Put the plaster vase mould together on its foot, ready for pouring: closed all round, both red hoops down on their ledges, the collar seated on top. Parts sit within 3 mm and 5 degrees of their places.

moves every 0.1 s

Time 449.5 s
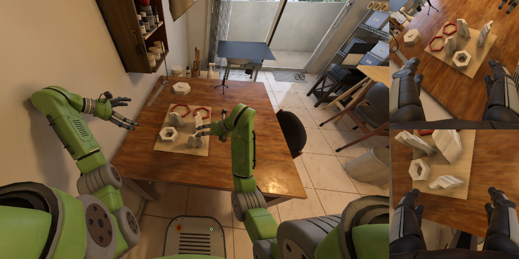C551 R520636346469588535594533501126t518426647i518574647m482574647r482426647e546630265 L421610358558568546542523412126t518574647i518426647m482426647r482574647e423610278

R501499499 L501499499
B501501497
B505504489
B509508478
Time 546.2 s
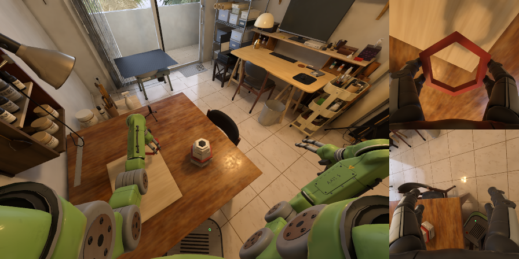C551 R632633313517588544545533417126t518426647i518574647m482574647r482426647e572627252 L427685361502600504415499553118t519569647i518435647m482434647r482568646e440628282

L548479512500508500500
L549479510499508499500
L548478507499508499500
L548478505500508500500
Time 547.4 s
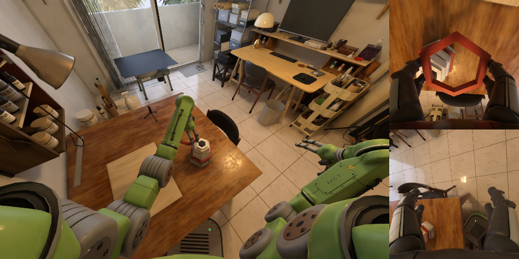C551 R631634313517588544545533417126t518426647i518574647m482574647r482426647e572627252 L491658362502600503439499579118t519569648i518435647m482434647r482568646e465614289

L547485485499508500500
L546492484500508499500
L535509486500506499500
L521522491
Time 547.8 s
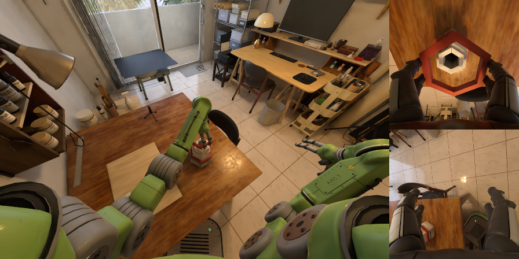C551 R631634313517588544545533417126t518426647i518574647m482574647r482426647e571627252 L508659357502600502447499585118t519569648i518435647m482434647r482568646e473611288

L509523495500501500500t500467503m500562494r500434494
L502517498
L499509499500501499500
hold
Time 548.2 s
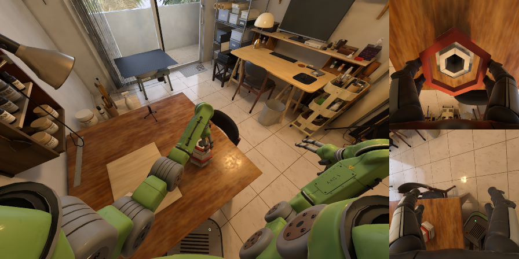C551 R631634313517588544545533417126t518426647i518574647m482574647r482426647e572627252 L510665356502600502448500585118t519569647i518435647m482434647r482568646e474615287

hold
hold
hold
Le500509501
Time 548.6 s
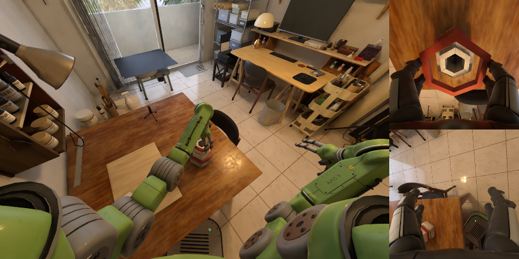C551 R631634313517588544545533417126t518426647i518574647m482574647r482426647e572627252 L510665356502600502448500585118t519569647i518435647m482434647r482568646e474615287

L498499499
hold
L498499498
hold
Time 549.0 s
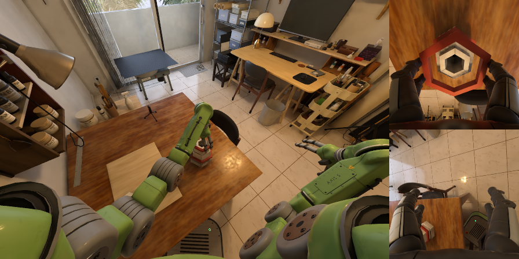C551 R631634313517588544545533417126t518426647i518574647m482574647r482426647e572627252 L510665356502600502448500585118t519569647i518435647m482434647r482568646e474616287

hold
L499505499
L499512499
L499516499499500500500
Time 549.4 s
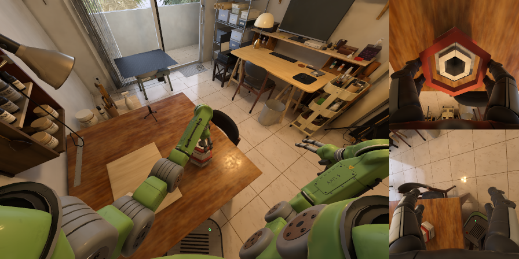C551 R631634313517588544545533417126t518426647i518574647m482574647r482426647e572627252 L510668356502600502448500585118t519569647i518435647m482434647r482568646e473617287

L499517499
L499518499
L499517499
L499514499
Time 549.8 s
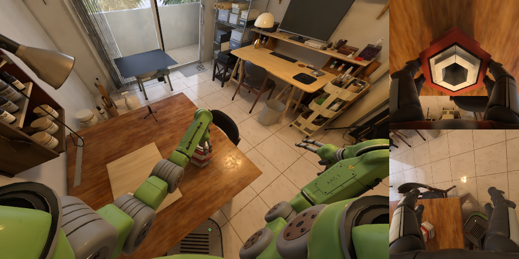C551 R631634313517588544545533417126t518426647i518574647m482574647r482426647e572627252 L510676356502600501448501585118t519569647i518435647m482434647r482568646e473619287

L499511498
L499509499
L499508499
L499504499
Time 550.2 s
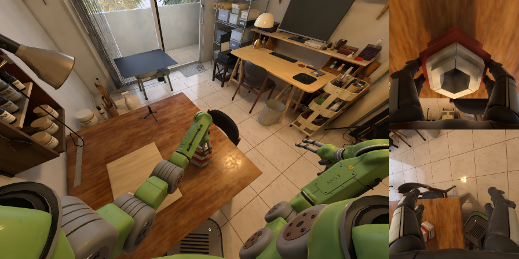C551 R631634313517588544545533417126t518426647i518574647m482574647r482426647e572627252 L510680356502600501448500585118t519569647i518435647m482434647r482568646e473621286

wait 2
Lt500484504i500531503m500533503r500465504
Lt500499500i500500501m500500501r500500501
Lt500501500i500499500m500499500r500501500
Lt500501500i500499500m500499500r500501500
Lt500501500i500499500m500499500r500501500
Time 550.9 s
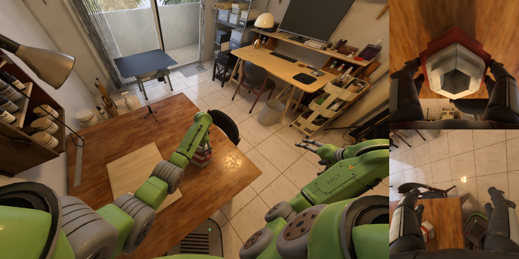C551 R631634313517588544545533417126t518426647i518574647m482574647r482426647e572627252 L510681356502600501448500585124t519572647i518432647m482432647r482571646e473621286

L499500499t500502501i500499501m500498501r500501501
Lt500507498i500492498m500491498r500507499
hold
Lt500503498i500494498r500504499
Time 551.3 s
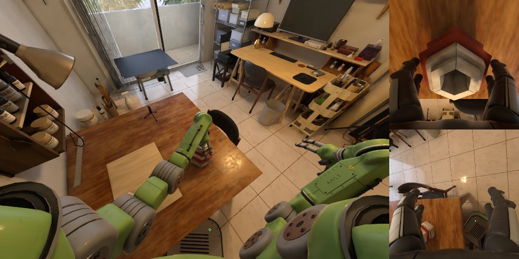C551 R631634313517588544545533417126t518426647i518574647m482574647r482426647e572627252 L510681356502600501448500585126t519578645i518425646m482424645r482578645e473621286

hold
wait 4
L499497499
L499493499
L499486499
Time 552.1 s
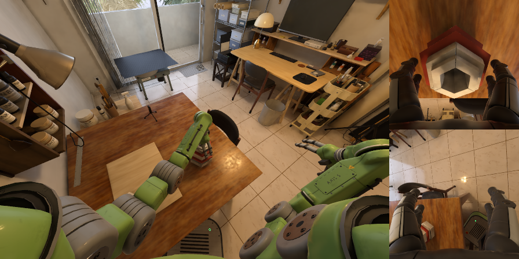C551 R631634313517588544545533417126t518426647i518574647m482574647r482426647e572627252 L510680356502600501448500585126t519578645i518423645m482423645r482578645e473621286

L499479499
L499475499
L499475499
L499478499
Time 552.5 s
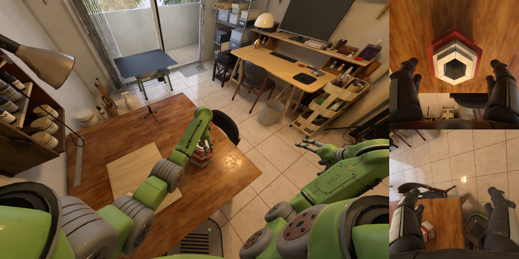C551 R631634313517588544545533417126t518426647i518574647m482574647r482426647e572627252 L510670356502600501448500585126t519578645i518423645m482423645r482578645e473618287

L499483499
L499490499
L499496499
hold
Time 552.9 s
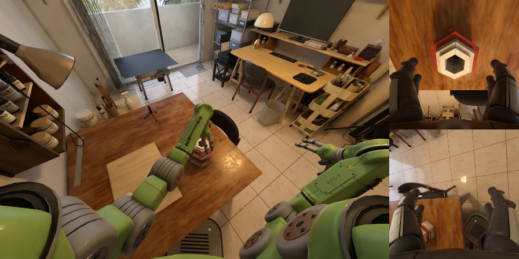C551 R631634313517588544545533417126t518426647i518574647m482574647r482426647e572627252 L510665356502600501448500585126t519578645i518423645m482423645r482578645e474615287

Le500506501
hold
hold
hold
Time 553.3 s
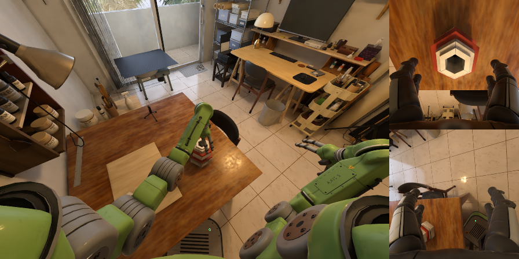C551 R631634313517588544545533417126t518426647i518574647m482574647r482426647e572627252 L510665356502600501448500585126t519578645i518423645m482423645r482578645e474616287

B499499503
B495495512
B489489525
B484484538
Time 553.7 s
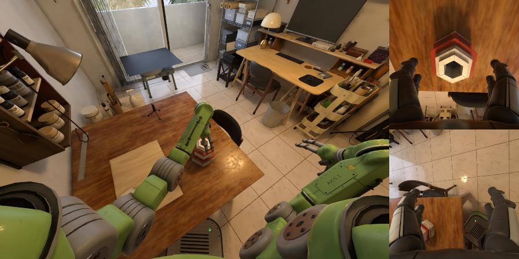C551 R632633313517588544545532417126t518426647i518574647m482574647r482426647e573627251 L510666355503600501448501585126t519578645i518423645m482423645r482578645e475616286

B480479549
B476474558
L500499498 B473470566
B471468572
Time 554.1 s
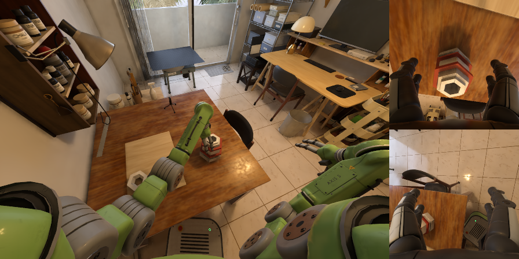C551 R632633313517588544545533417126t518426647i518574647m482574647r482426647e572627252 L510665356502600501448500585126t519578645i518423645m482423645r482578645e475616290

B470467575
B470467576
B471468574
B472470570
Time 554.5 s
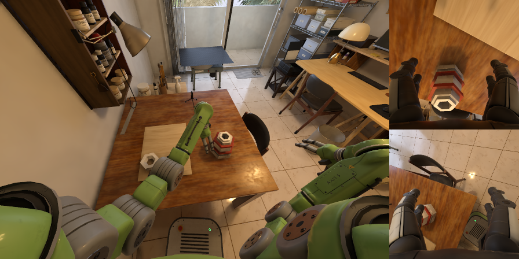C551 R631634313517588544545533417126t518426647i518574647m482574647r482426647e571627252 L510665356502600501448500585126t519578645i518423645m482423645r482578645e474616290

B474472563
B478476554
B482481543
B487487531
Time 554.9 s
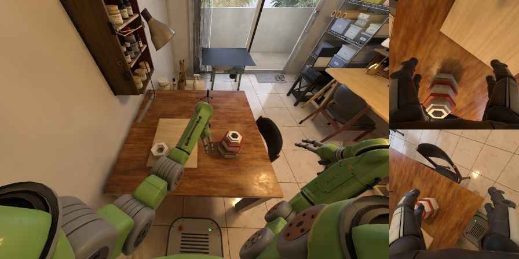C551 R631634314517588544545533417126t518426647i518574647m482574647r482426647e571627253 L510665357502600501448500585126t519578645i518423645m482423645r482578645e473616290

B493493518
hold
hold
hold
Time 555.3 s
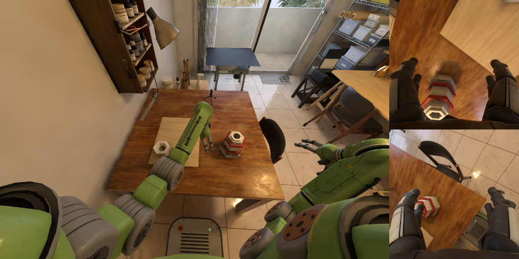C551 R631634313517588544545532417126t518426647i518574647m482574647r482426647e572627252 L510665356503600501448501585126t519578645i518423645m482423645r482578645e474616287

hold
hold
L495500499501499498500t500495502i500502501m500501501r500496502
L486502503501497496500t500493502i500505502m500504502r500493502
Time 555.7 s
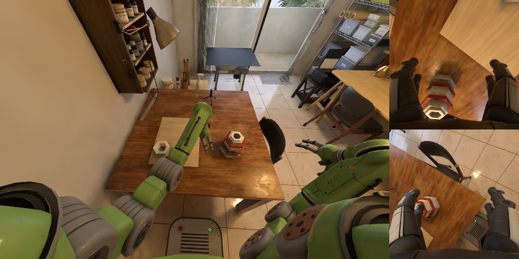C551 R631634313517588544545533417126t518426647i518574647m482574647r482426647e572627252 L509665356503600501448501585126t519577645i518423645m482423645r482577645e473617287

L476506507502495494500i500505501m500505502
L467508509503493492500i500505501m500505501
L459511510505492490500m500504501
L454512510506490489500i500503501m500503501r500498500
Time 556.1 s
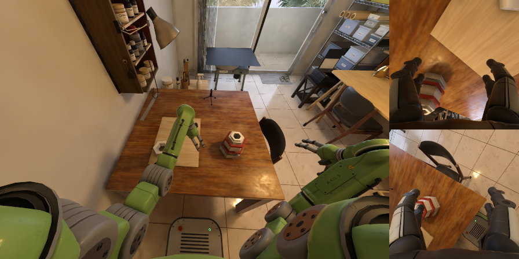C551 R631634313517588544545533417126t518426647i518574647m482574647r482426647e572627252 L497669360514599507440503580125t519571647i518429647m482429647r482571647e464622284

L452512508507489489500t500494502i500510503m500510503r500490503
L452512507508489489500t500498501i500504501m500503501r500497501
L452513505510490490500t500501499i500498499m500498499r500503499
L452513503510490491500i500494498
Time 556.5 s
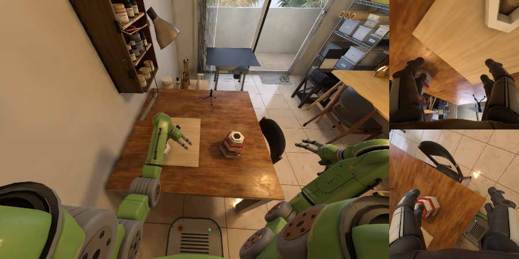C551 R632634313517588544545533417126t518426647i518574647m482574647r482426647e572627252 L474675365529593524428505569120t519569647i518433648m482432648r482568648e453630275

L452513501510489492500
L452513500511489492500
L452513497512489493500
R499499499 L453512495513489494500
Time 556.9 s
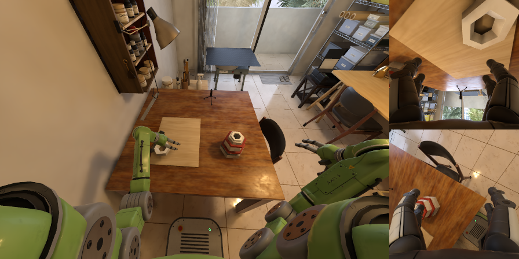C551 R632633313517588544545533417126t518426647i518574647m482574647r482426647e572627252 L454680365534583543418504557125t519570646i518430647m482430647r482571647e446637264

L455513492513488495500
L457514491512489496500
L466518492510491498500
L476523493507493499500
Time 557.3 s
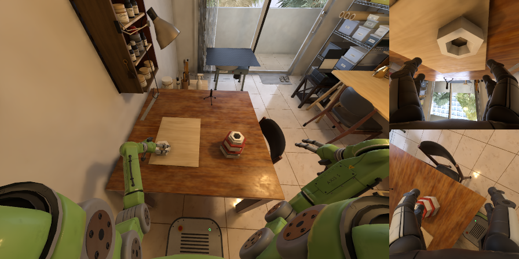C551 R632633313517588544545533417126t518426647i518574647m482574647r482426647e572627253 L437687363531573560411501545125t519570646i518430647m482429647r482571647e445641253

L487521496504496500500
L496516498
L500508499
L500502499
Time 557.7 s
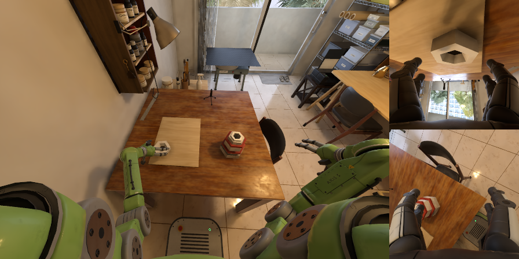C551 R631634313517588544545533417126t518426647i518574647m482574647r482426647e572627252 L435693362530572563410500543125t519570646i518430647m482429647r482571647e445642251

hold
hold
L502504503
L503510507
L505516510
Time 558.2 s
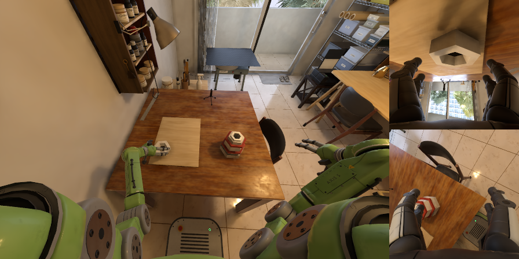C551 R632633313517588544545533417126t518426647i518574647m482574647r482426647e572627253 L436696364530572563410500543125t519570646i518430647m482429647r482571647e445643253

L506519512500500499500
L505519510
L502517506
L501514501
